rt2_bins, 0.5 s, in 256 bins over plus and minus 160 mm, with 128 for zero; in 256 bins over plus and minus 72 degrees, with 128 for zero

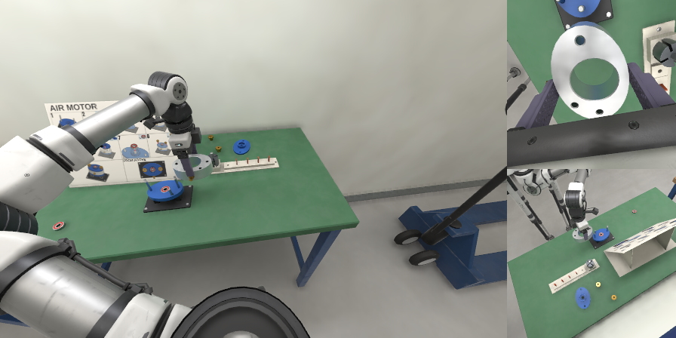R 708 108 172, 0 -1 -100, 100 -5 0, 84. Camera 252 -13 549, 72 -12 -69, -16 -99 0

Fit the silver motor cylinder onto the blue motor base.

0 134 203 127 128 128 131 83
